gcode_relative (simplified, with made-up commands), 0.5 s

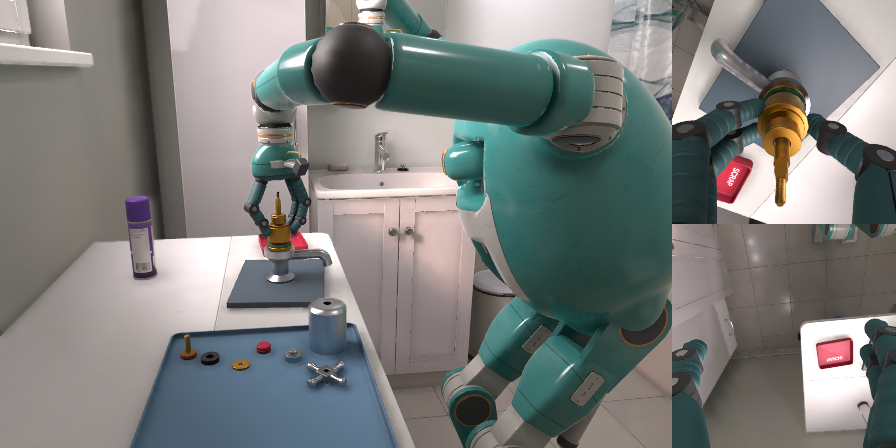R 275 -343 329, 0 0 -100, 0 100 0, 126, tips 0 -75 146, 12 74 147, -12 74 147. L 492 25 112, 0 0 -100, 85 53 0, 31, tips 0 25 145, 12 -23 146, -12 -24 146. Base. Camera 469 931 374, -8 -96 -28, -100 9 0

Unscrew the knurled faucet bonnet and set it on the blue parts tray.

T2 G91 G1 X-0.7 Y0.6 Z2.6 A0.1 B0.1 C53.3 S16.8
